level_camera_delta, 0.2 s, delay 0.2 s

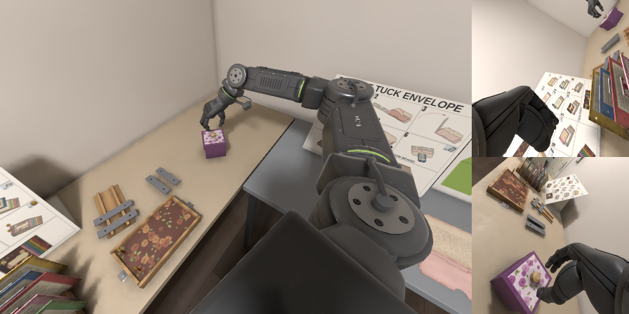R -81 409 524, -7 98 17, -93 0 -37, 34, tips 12 16 105, 20 63 105, 5 62 105, -9 34 54, -18 33 48. L -540 335 -84, -37 84 40, 6 45 -89, 0, tips 18 -36 68, 15 -37 103, 5 -36 63, -9 -34 56, -18 -32 50. Base. Head -42 48. Camera 537, 0 74 67, 100 0 0

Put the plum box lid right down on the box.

R581454533500500500500t500499500i500500500m500500500r500500500l500500500 L500500500t500499500i500499500m500500500r500500501l500500500 B500500500
